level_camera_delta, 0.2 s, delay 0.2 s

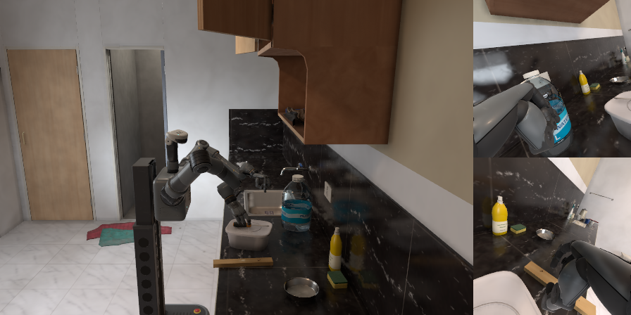R 49 790 1739, 35 94 -2, 28 -12 -95, 16, tips 17 24 108, 26 69 109, 6 43 75, -13 40 66. L 181 744 2150, 21 82 -54, -79 47 39, 0, tips 24 -43 81, 23 -47 124, 6 -44 75, -13 -40 67. Camera 961, 0 24 97, 100 0 0

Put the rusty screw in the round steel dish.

R536557439499490525496t500503500i499496500m500500500r500500500 L500500499t499500500i500500500m500500500r500500500
